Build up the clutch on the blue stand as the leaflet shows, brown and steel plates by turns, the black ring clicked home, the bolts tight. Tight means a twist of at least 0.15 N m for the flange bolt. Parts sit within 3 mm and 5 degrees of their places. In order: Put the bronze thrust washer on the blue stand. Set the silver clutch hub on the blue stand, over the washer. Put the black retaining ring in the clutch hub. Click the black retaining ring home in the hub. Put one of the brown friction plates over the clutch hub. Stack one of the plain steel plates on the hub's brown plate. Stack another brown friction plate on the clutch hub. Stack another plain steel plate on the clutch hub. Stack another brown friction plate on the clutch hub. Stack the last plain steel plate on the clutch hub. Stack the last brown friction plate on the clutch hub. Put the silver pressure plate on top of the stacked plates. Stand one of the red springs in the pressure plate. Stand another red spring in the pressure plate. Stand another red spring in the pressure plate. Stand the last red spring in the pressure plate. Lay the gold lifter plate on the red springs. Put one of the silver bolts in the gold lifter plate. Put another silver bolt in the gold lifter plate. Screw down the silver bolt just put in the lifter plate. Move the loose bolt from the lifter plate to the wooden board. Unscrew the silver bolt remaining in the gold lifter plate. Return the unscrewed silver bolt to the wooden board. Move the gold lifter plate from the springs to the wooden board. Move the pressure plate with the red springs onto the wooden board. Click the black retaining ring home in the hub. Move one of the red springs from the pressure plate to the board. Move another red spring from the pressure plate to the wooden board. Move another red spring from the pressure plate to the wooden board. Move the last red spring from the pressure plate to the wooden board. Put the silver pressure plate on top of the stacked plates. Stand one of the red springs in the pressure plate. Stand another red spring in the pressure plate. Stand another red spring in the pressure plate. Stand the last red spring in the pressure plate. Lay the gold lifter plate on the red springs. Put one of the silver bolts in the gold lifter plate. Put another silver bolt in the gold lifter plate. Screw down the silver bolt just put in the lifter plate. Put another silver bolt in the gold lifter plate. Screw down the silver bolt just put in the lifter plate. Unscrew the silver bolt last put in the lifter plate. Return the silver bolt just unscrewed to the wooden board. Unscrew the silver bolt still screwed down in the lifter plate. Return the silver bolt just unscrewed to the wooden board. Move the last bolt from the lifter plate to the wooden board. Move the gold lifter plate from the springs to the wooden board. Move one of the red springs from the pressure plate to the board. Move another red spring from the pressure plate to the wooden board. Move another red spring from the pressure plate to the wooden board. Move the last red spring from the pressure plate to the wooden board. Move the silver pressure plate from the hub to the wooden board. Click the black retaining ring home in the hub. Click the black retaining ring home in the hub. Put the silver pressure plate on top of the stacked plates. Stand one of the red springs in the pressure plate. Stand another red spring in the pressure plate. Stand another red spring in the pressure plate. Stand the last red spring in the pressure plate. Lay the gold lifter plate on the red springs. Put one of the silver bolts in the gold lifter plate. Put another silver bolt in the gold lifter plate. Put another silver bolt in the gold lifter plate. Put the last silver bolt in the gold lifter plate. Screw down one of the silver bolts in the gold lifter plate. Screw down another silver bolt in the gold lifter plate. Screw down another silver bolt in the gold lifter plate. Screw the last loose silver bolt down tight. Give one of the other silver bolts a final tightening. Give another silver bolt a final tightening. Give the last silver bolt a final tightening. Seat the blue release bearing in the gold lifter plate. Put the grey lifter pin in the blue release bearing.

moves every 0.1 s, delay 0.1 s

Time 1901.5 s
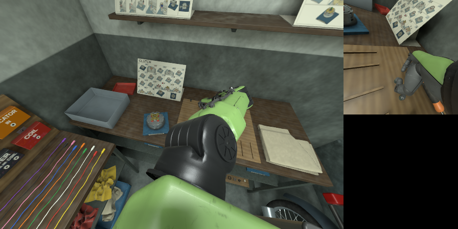C552 R565675396488599489442502582012t518528607i518566607m506544574r490540566e569582331 E434552

hold
hold
hold
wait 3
R500504500501502500500
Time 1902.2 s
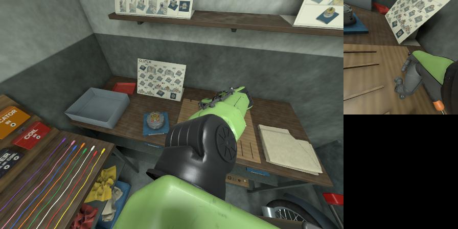C552 R565676396488599489443502582012t518528607i518566607m506544574r490540566e569582330 E434552

R500509499501503499500
R500510499502503499500
R500508500502503499500
R500506500
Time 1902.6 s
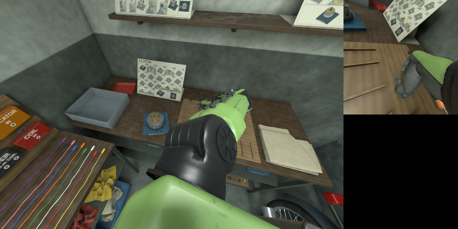C552 R565679396489599492446501584012t518528607i518566607m506544574r490540566e569584329 E434552

R499505500501502500500
R500503500
hold
hold
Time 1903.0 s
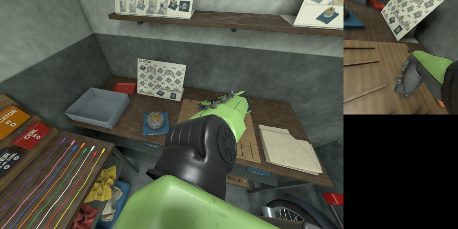C552 R565681396489599493448500586012t518528607i518566607m506544574r490540566e569586328 E434552

Rt500504500i500496501
Rt500505500
Ri501495500
Ri501494500
Rt500499500i501494500
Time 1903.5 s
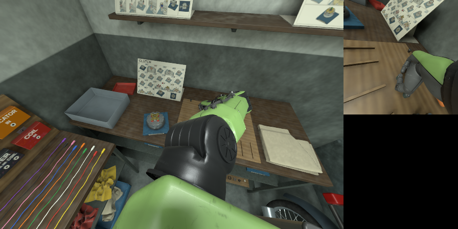C552 R565681396489599493448500586006t518532607i518562608m506544574r490540566e569586328 E434552

Rt500496500i501495500
Ri501494500
Ri501494500
Rt500501499i500499499
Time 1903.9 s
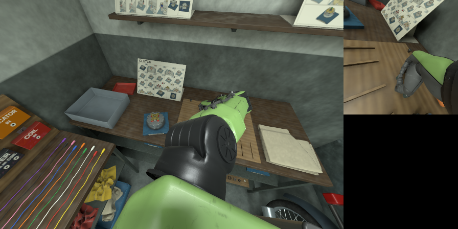C552 R565681396489599493448500586005t518529607i519555609m506544574r490540566e569586328 E434552

Rt500504499i500498498m500500499r500500499
Rt500506498i500497496m500500497r500500497
hold
Rt500504498i501494497m500500497r500500497
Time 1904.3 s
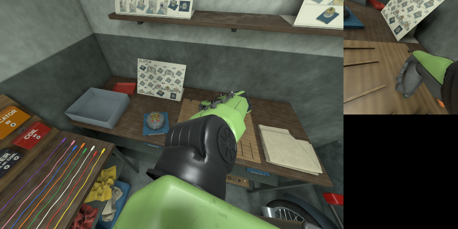C552 R565681396489599493448500586002t518532606i519556608m506544572r490540564e569586328 E434552

Rt500503499m500500497r500500497
Rm500500497
Rm500500497r500500497
hold
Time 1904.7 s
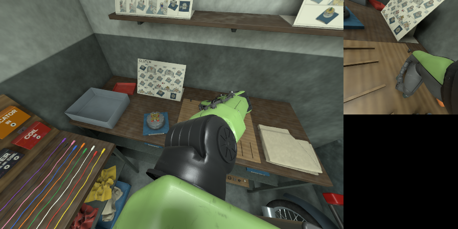C552 R565680396489599493448500586001t518533606i519556609m506544568r490540561e569585329 E434552

R500500500t500502498m500500497r500501497
R500496500e500496500
R500490500m500500497r500501498e500489500
R500486499t500501499i501495497m500501498r500501498e500486500
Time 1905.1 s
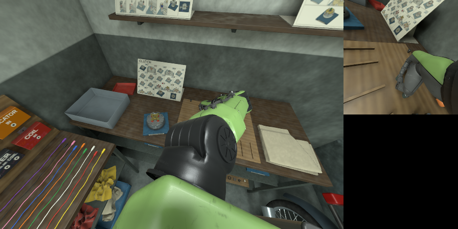C552 R565680396489599493448500586001t518534606i519555609m506544565r490541558e569586328 E434552

R499488499e500489500
Rm500501501r500501500
hold
hold
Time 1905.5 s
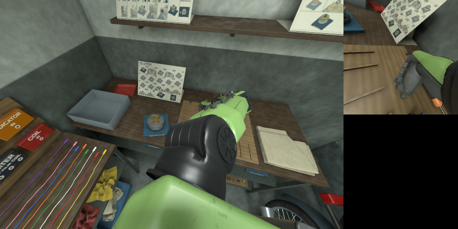C552 R565681396489599493448500586001t518533606i519555609m506545564r490542557e569585329 E434552

hold
hold
R500499499
hold
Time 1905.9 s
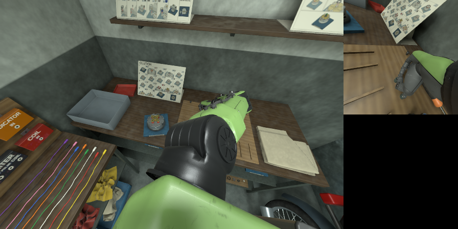C552 R565681396489599493448500586001t518533606i519555609m506545565r490543557e569585328 E434552

hold
R500495500500496500500
R498491500500492500500
R492488500501488500500
R485486500501485500500
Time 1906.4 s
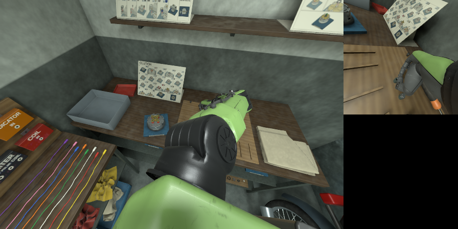C552 R565679396489599492443500582001t518533606i519555609m506545565r490543557e569584329 E434552

R476485500500482500500
R470486499500481500500
R465486499500481500500
R462486498500482500500
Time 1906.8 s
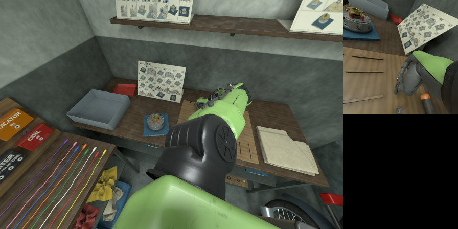C552 R555673396492599491424499565001t518533606i519555609m506545565r490543557e567579333 E434552

R459485498500482501500
R458485497500481501500
R457484496500481501500
R457484495500481501500
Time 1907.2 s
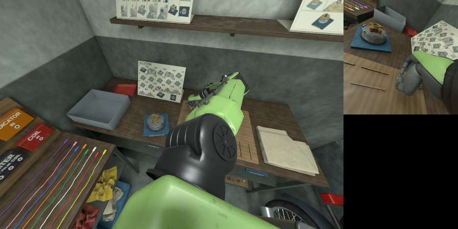C552 R538667395494599489409499542001t518533606i519555609m506545565r490543557e562571340 E434552

R456483494500482501500
R455482493500482500500
R455481492500481500500
R455480491500481501500
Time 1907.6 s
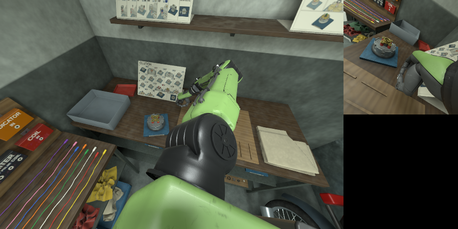C552 R519660393496599489401498515001t518533606i519555609m506545565r490543557e554563346 E434552

R455479490500481501500
R455477488500482501500
R455477487500482501500
R455476485500482501500
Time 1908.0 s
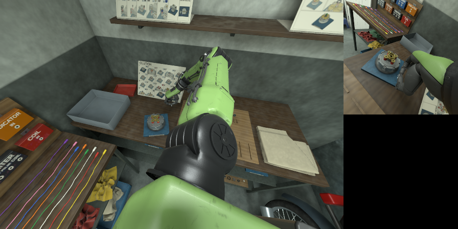C552 R500651388499599488401498487001t518533606i519555609m506545565r490543557e542555352 E434552

R456474484500481500500
R457473483500482500500
R460474483501483500500
R465476484501485501500
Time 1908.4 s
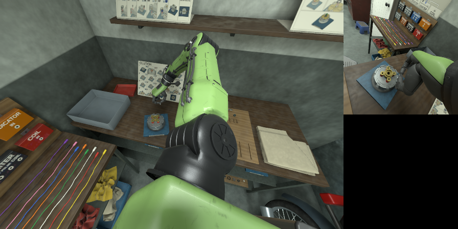C552 R481640382502599489408498460001t518533606i519555609m506545565r490543557e528545355 E434552

R475481487501489501500
R483487490500492500500
R490491494500495500500
R494494497
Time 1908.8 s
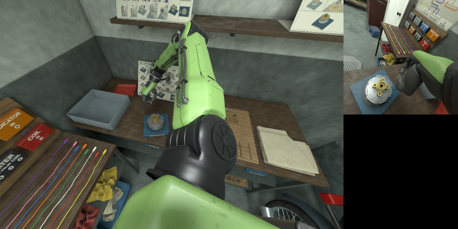C552 R469632376504599491417498444001t518533606i519555609m506545565r490543557e519538355 E434552

R497497498500499500500
hold
hold
hold
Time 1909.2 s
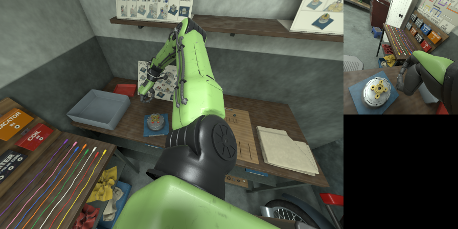C552 R467630375504599491419498442001t518533606i519555609m506545565r490543557e517537355 E434552

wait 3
R500500500
hold
hold
R500502500
R500507499e501507500
R500513499e501514500
R500519500e501519500
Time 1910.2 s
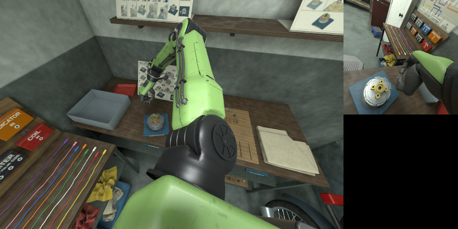C552 R467631375504599491419498442001t518533606i519555609m506545565r490543557e517537355 E434552

R500525501e500522500
R499527501e500523500
R499525500e500522500
R499523500t499501499m500499501r500499501e500522500
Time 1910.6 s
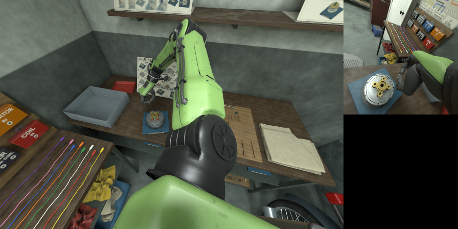C552 R467632375505600492418499442001t518533606i519555609m506545565r490543557e517537355 E434552

R499523501e501522500
R499523501e500522500
R499523501e500522500
R499522500e500522500
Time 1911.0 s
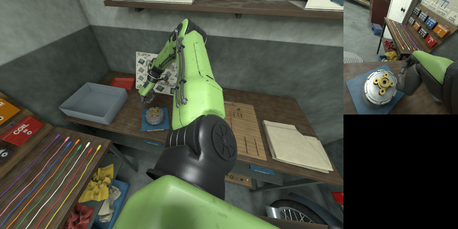C552 R467632375505600492418499442001t518533606i519555608m506544566r490542558e517537355 E434552

R499522500e500522500
R499520501e500522500
R499515501e500520500
R499508500e500511500
